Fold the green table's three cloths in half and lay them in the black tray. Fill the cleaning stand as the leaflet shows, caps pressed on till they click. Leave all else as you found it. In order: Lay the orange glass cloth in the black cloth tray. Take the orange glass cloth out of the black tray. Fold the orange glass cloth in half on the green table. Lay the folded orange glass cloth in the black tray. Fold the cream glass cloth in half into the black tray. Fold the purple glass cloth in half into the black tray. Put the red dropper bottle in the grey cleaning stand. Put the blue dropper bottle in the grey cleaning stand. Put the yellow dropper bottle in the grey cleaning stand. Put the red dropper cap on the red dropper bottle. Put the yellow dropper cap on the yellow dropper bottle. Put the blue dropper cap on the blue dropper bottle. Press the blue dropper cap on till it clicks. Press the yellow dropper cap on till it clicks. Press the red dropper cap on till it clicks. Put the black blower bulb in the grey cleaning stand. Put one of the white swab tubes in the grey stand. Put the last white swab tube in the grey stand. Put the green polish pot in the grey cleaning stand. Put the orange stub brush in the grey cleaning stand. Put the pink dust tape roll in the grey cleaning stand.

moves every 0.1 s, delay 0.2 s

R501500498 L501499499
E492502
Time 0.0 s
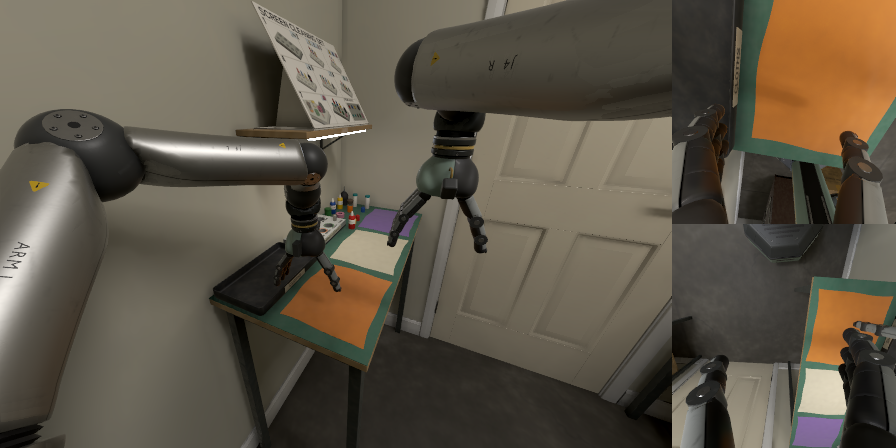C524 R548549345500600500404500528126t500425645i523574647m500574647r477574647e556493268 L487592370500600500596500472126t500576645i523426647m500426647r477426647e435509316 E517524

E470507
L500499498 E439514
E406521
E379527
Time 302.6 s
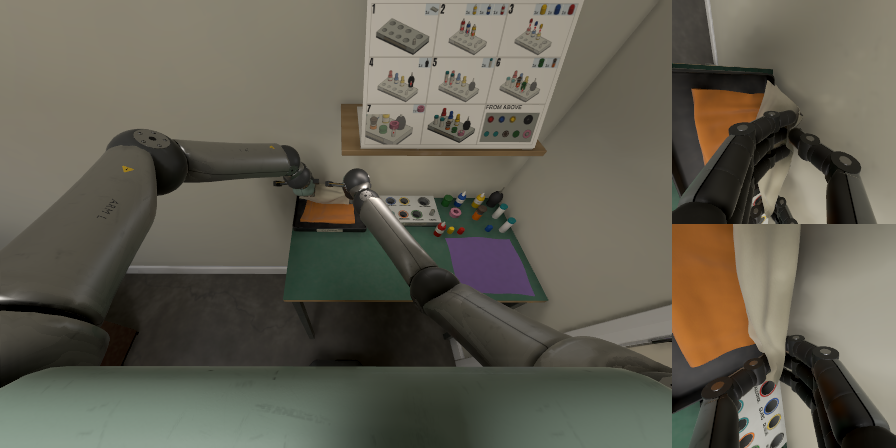C554 R519665411500578563500437578000t500482643i523496645m500499646r477497645e555616290 L476660409500580560500440580000t500514644i523504644m500498648r477502644e433559320 E500554

hold
hold
hold
hold
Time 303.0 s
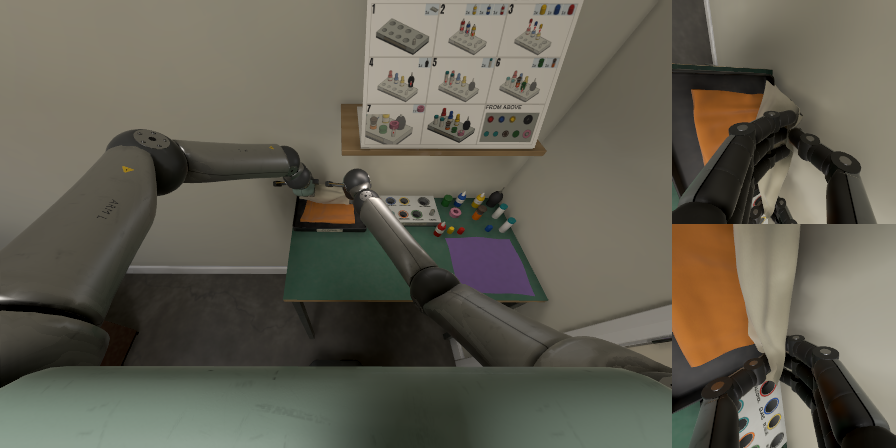C554 R519665411500578563500437578000t500482643i523496645m500499646r477497645e555616290 L476660409500580560500440580000t500514644i523504644m500498648r477502644e433559320 E500554

hold
R501498505 L501499503
R501497511 L501500506
R501497511 L502505501499501500500
R501500506499500500500 L501510494
R501505497498500500500 L500512488498500500500
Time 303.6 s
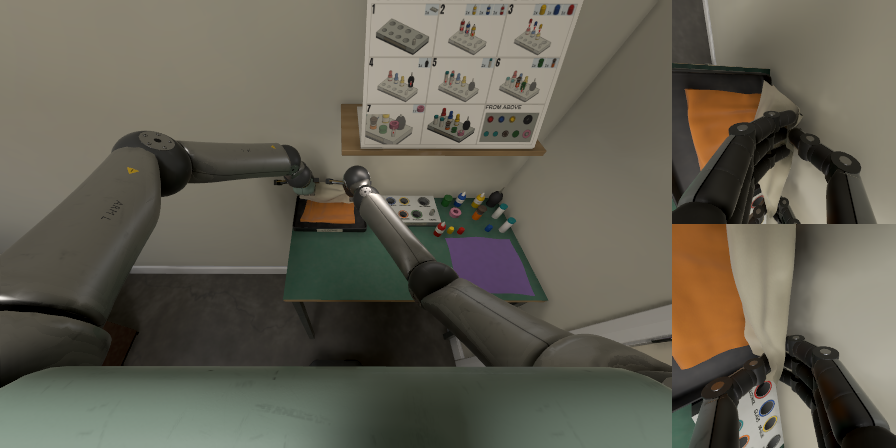C554 R519665414500578563500437578000t500482643i523496645m500499646r477497645e554614293 L477660411500580560500440580000t500514644i523504644m500498648r477502644e434560320 E500554

R500509488497500500500 L499511486
R501510484497500500500 L500509485498500500500
R501509484497500500500 L500509484497500500500
R501508485497500500500 L501510485e503503500
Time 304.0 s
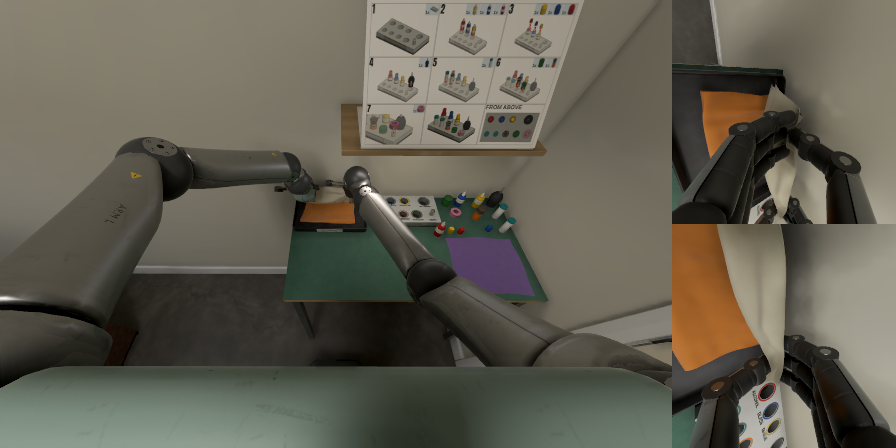C554 R519668412500580560500440580000t500482643i523496645m500499646r477497645e553613293 L477666406500581558500442581000t500514644i523504644m500498648r477502644e434562320 E500554

R500509485496500500500 L500511486498500500500e504503500
R500508486497500500500 L500510487497500500500e504506500
R500509485497500500500 L500511487497500500500e502508499
R501510486497500500500 L501511487497500500500
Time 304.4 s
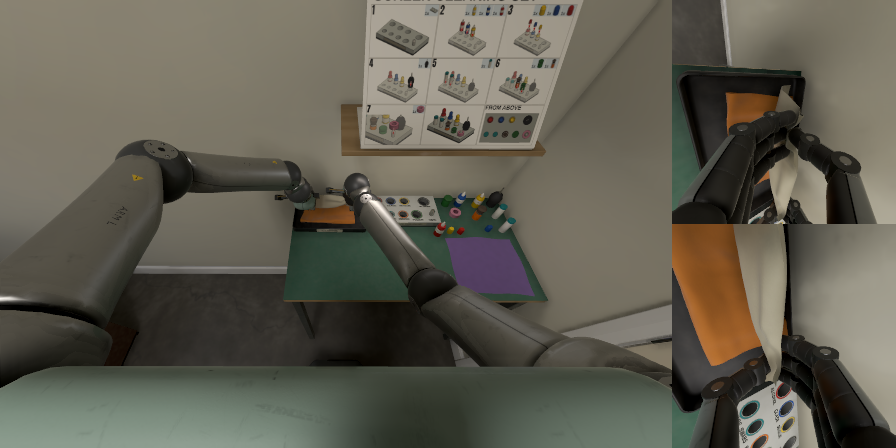C554 R519672406500583556500444583000t500482643i523496645m500499646r477497645e554616290 L477671401500584555500445584000t500514644i523504644m500498648r477502644e433563320 E500554

R500510487497500500500 L500511487497500500500
R500511486496500500500 L500511487497500500500
R500509487497500500500 L500512488497500500500
R500508488497500500500 L500510489498500500500
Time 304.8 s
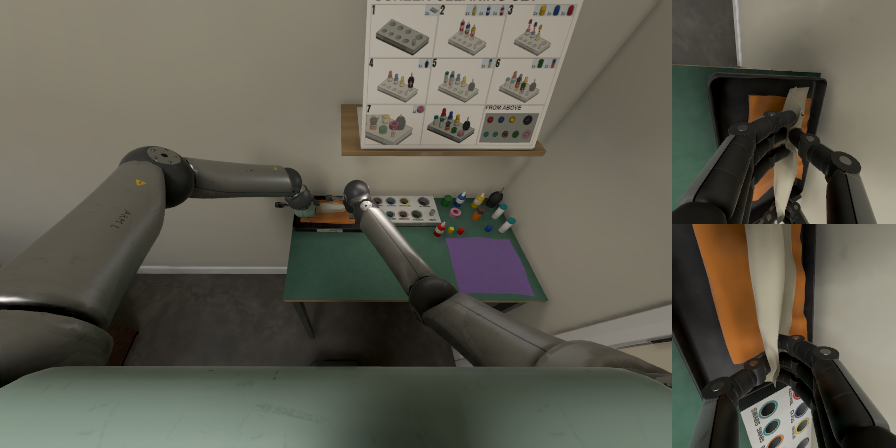C554 R519677400500586552500448586000t500482643i523496645m500499646r477497645e554619286 L477677395500586551500449586000t500514644i523504644m500498648r477502644e433566319 E500554

R501508488497500500500 L500509490498500500500
R500506491498500500500 L500507492
R501504494498500500500 L501504494499500500500
L501501497
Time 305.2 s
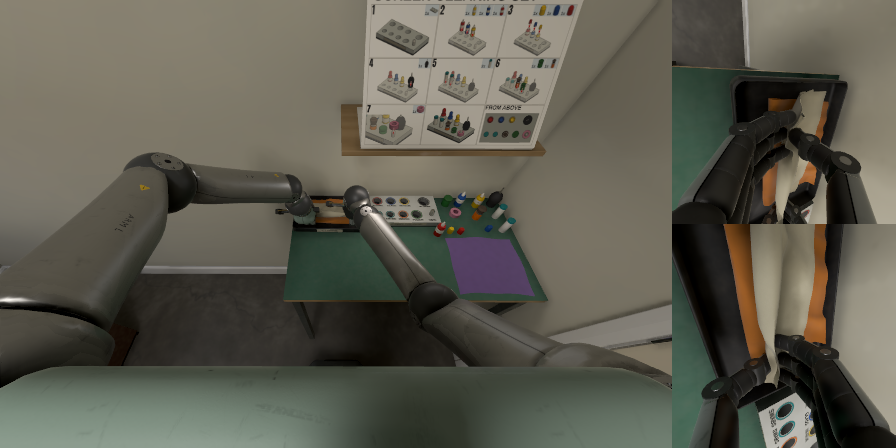C554 R519682395500588548500452588000t500482643i523496645m500499646r477497645e555620284 L477682391500588548500452588000t500514644i523504644m500498648r477502644e432568319 E500554

R500500498
L500499499
hold
hold
hold
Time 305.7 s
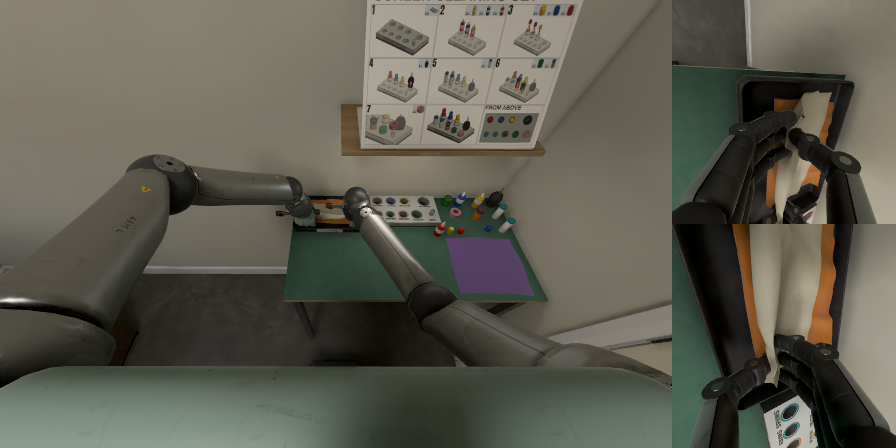C554 R519683394500589547500453589000t500482643i523496645m500499646r477497645e554621283 L477683390500588547500453588000t500514644i523504644m500498648r477502644e433569318 E500554

hold
R501499497 L500499498
R501499495499500500500
R501500493 L500500498
R501500492498500500500 L500500497
R501500492
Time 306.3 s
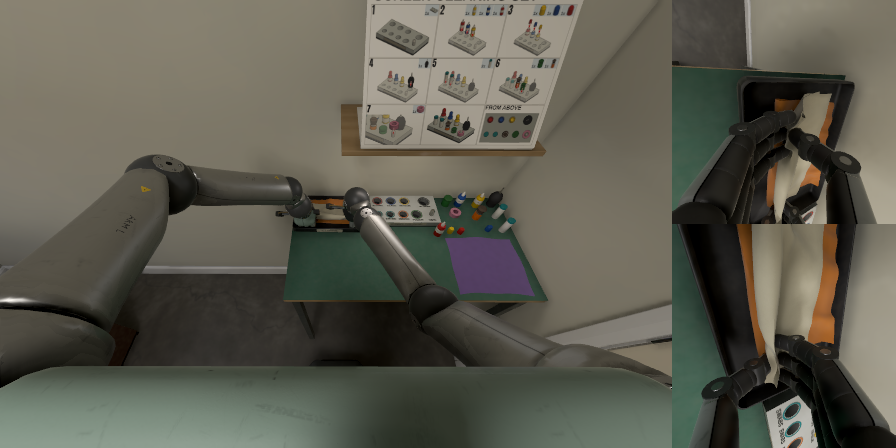C554 R519683393500589546500454589000t500482643i523496645m500499646r477497645e555621283 L477683390500588547500453588000t500514644i523504644m500498648r477502644e432569318 E500554

R500498495499500500500 L500499498
R501499496
hold
hold
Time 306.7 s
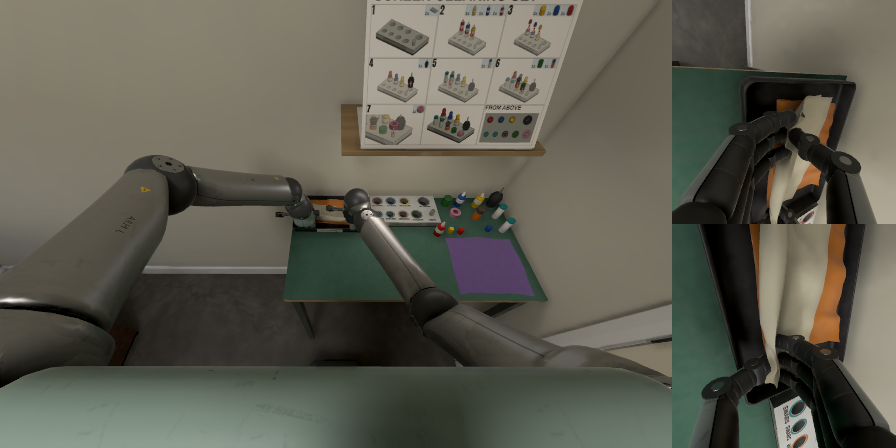C554 R519683391500590544500456590000t500482643i523496645m500499646r477497645e555622282 L477683390500588547500453588000t500514644i523504644m500498648r477502644e432569318 E500554

hold
R500499499
Ri500502500m500499499r500502500 L500499499t500497499i500498501m500504498r500498501
Rt500500501i500511502m500509501r500511502 Lt500501500i500489502m500495499r500490502
Rt500497501i500516501m500516500r500516501 Lt500507501i500483502m500485499r500482502
Rt500495501i500520501m500516500r500520501 Lt500509501i500479501m500482499r500480501
Rt500496501i500517500m500516500r500516500 Li500483501
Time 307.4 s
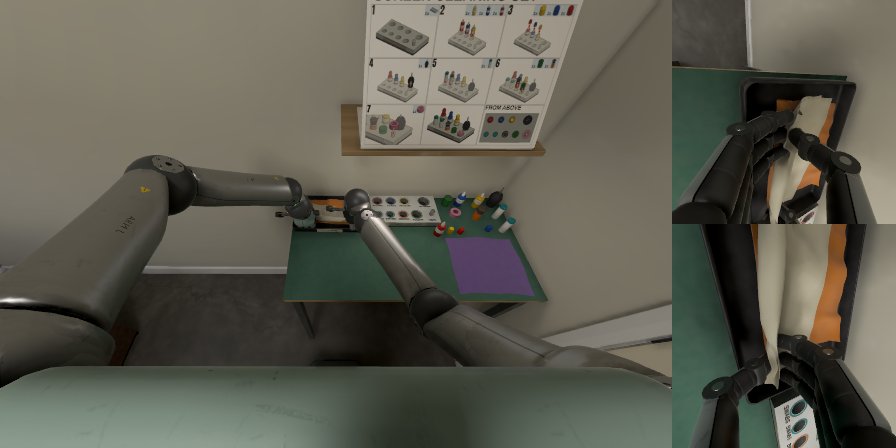C554 R519683391500590544500456590003t500482644i523502646m500502646r477502646e555622281 L477683390500588547500453588001t500514644i523499646m500496647r477497646e432570318 E500554

Ri500511501m500510501 Lr500491500
Lm500493501r500493501
Li500496500m500494501r500494501
Li500496500m500494501
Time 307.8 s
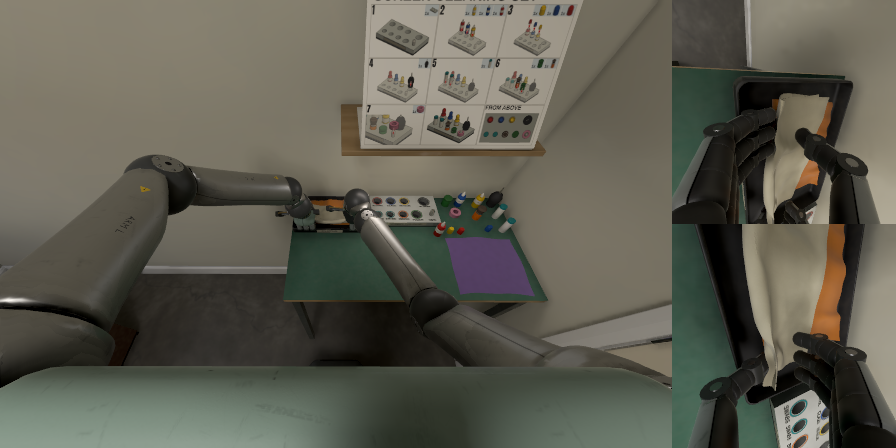C554 R519683391500590544500456590024t500478645i523520646m500519646r477519646e555622281 L477683390500588547500453588023t500522645i523482646m500482646r477482646e432569318 E500554

Li500496500r500495501
Lm500495501r500495501
hold
R501497497 L500500494i500497501
R501494493499500500500 L500497490499500501500r500496501
R501490489498500500500 L500492487498500501500
R501486487498500500500 L500487486497500500500i500501500
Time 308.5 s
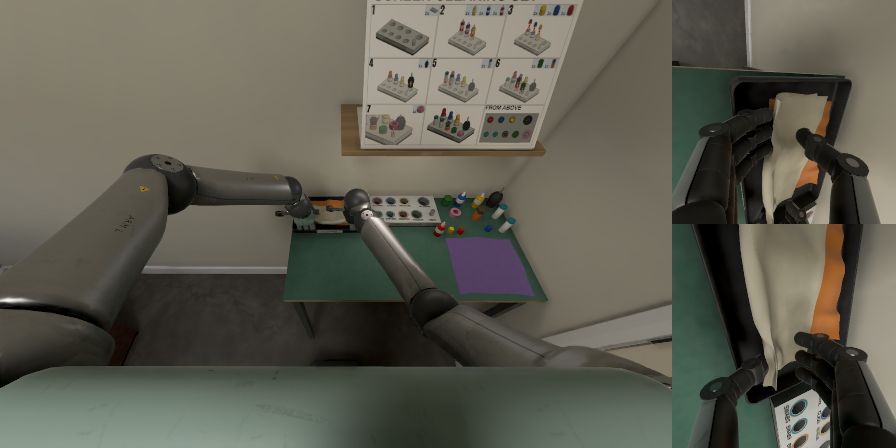C554 R519683390500590544500456590025t500478645i523521647m500520647r477520646e555622281 L477682390500588547500453588027t500523645i523478646m500478647r477479647e432569318 E500554

R501484486498500500500 L501484486497500500500i500502500m500501500r500500499
R500484485498500500500 L501483487498500500500m500503499r500503499
R500484485498500500500 L501484486497500500500
R500485485498500500500 L502484486497500500500
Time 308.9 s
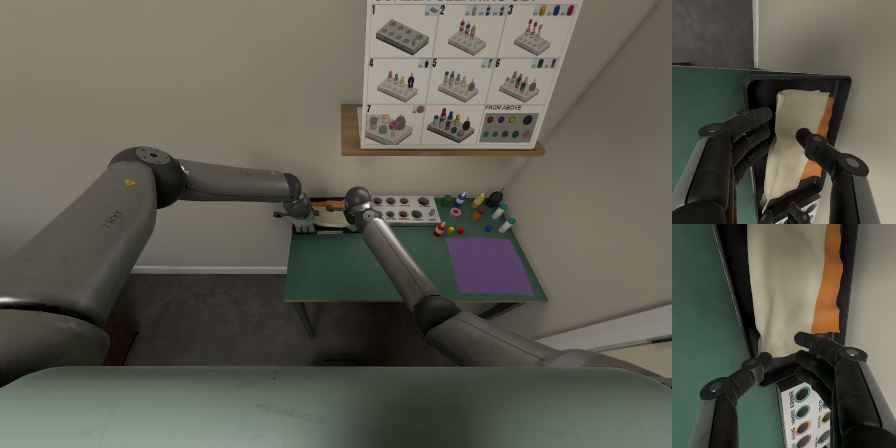C554 R520678385500591541500459591025t500478645i523521647m500521647r477520646e557625278 L477678384500590544500456590029t500523645i523478647m500476647r477476647e429565319 E500554

R500487484497500500500 L502486485496500500500m500501500
R500487483496500500500 L501487484495500500500
R500488482495500500500 L502488483495500500500
R500489482495500500500 L502489482495500500500
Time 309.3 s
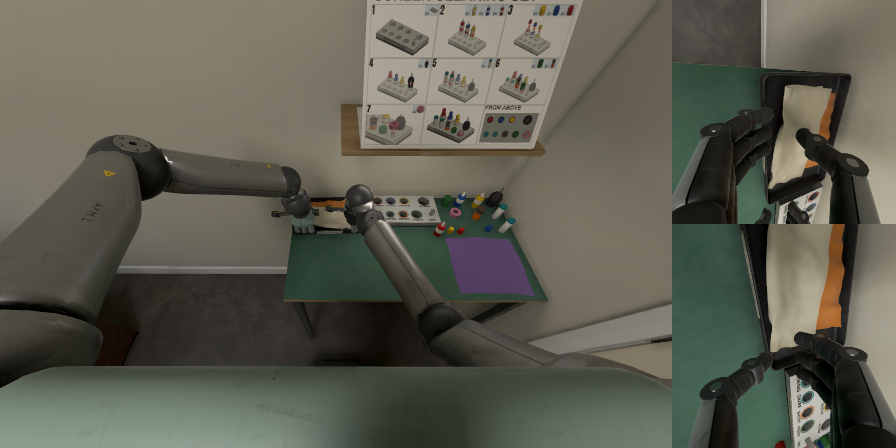C554 R520671379500592538500462592025t500478645i523521647m500521647r477520646e558627274 L477671378500592539500461592027t500523645i523479647m500478646r477478646e425560319 E500554

R500490482495500500500 L501490483495500501500
R500492483496500500500 L501491484495500501500
R500494486497500500500 L502493486496500500500
R501495490497500500500 L501496489497500500500
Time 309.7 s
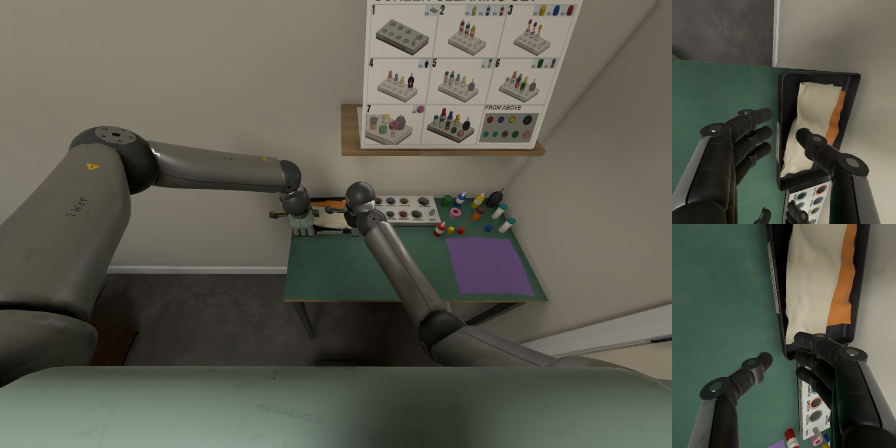C554 R520667371499595531499469595025t500478645i523521647m500521647r477520646e559628272 L478667371500595533500467595026t500523645i523479647m500479646r477479646e423557319 E500554

R500496493 L500497493498500500500e503497501
hold
hold
hold
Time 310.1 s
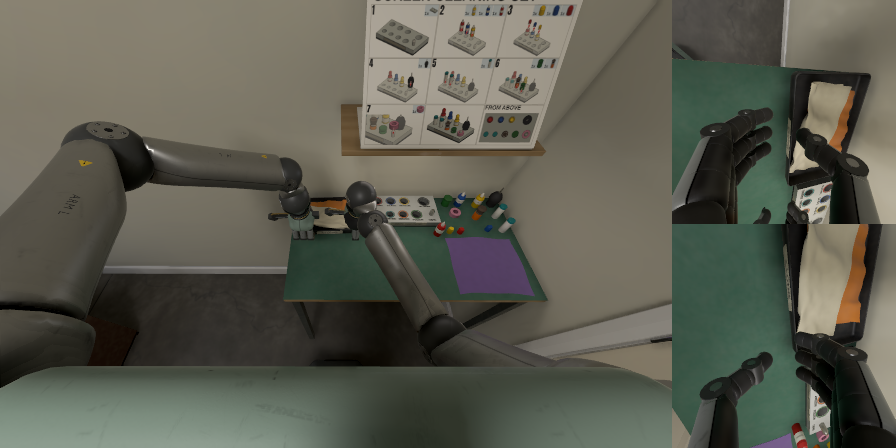C554 R519665366499596528499472596025t500478645i523521647m500521647r477520646e559629270 L478665366500596528500472596026t500523645i523479647m500479646r477479646e422555319 E500554

hold
B501494496
B501484490
B502472483
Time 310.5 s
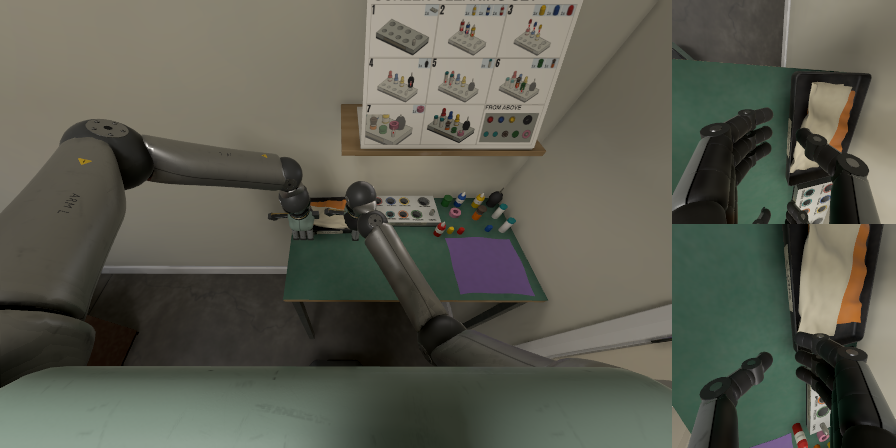C554 R519665366499596527499473596025t500478645i523521647m500521647r477520646e559629270 L478665366500596528500472596026t500523645i523479647m500479646r477479646e422554319 E500554

B503462476
R506500499 B504453470
L503499499 B504445466
B504440463
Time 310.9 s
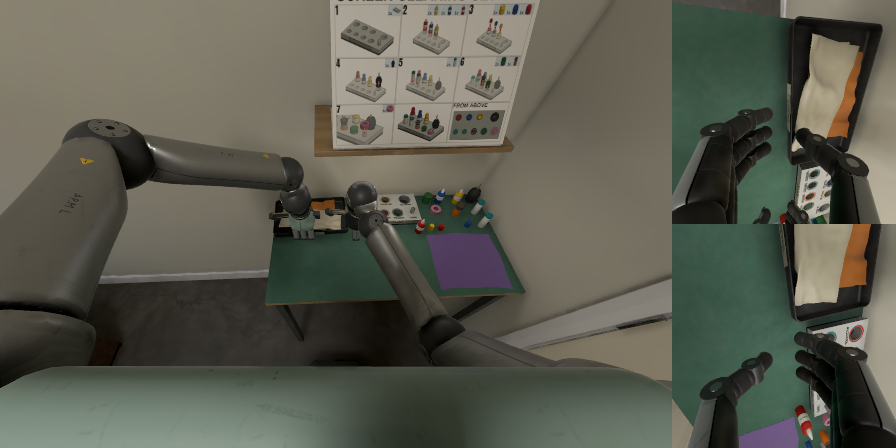C554 R521665366500596527499473596025t500478645i523521647m500521647r477520646e557629270 L480665366500596528500472596026t500523645i523479647m500479646r477479646e421554318 E500554

B504436460
B504436459
B504436459
B504440462
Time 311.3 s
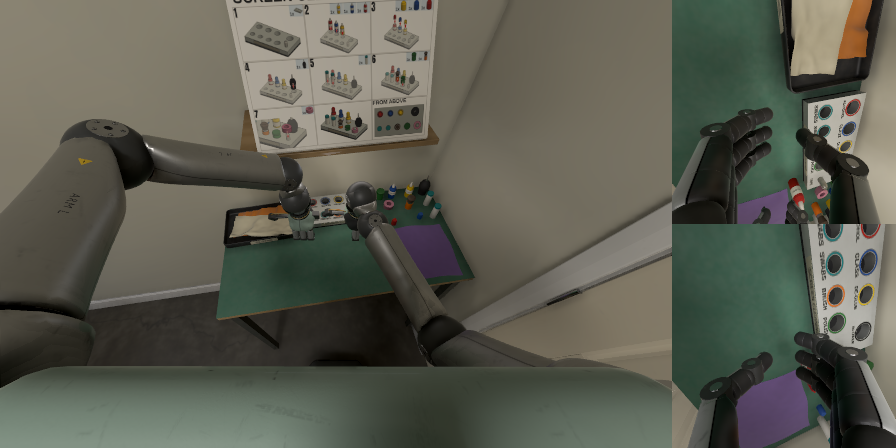C554 R520665366500596527499473596025t500478645i523521647m500521647r477520646e554629270 L479665366500596528500472596026t500523645i523479647m500479646r477479646e417554317 E500554

B504444464
B503451469
B503459474
B503469480
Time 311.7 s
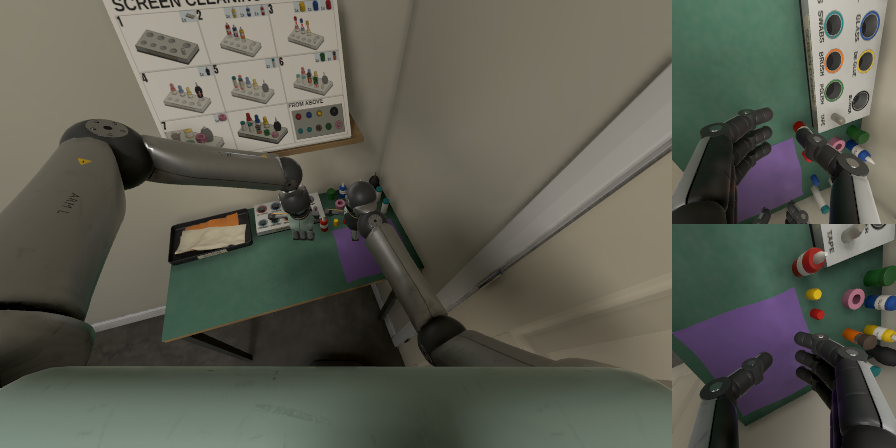C554 R519665366499596527499473596025t500478645i523521647m500521647r477520646e554629270 L478665366500596528500472596026t500523645i523479647m500479646r477479646e417554317 E500554

B502479486
B501490494
hold
hold
